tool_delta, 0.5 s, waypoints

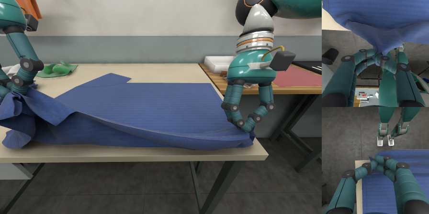R 184 192 206, 0 88 -47, -100 -1 -1, 0, tips 0 -4 142, 12 7 145, -12 7 145. L -248 104 199, 1 96 -29, 100 -1 1, 0, tips 0 6 142, 12 -7 144, -12 -6 144. Base. Head 0 35. Camera 1059, 0 58 81, 100 0 0

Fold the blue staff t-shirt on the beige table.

R492500503t500520488i500483491m500482491 L517499507500501500500t500481489i500515492m500515493 B500500500 E500498
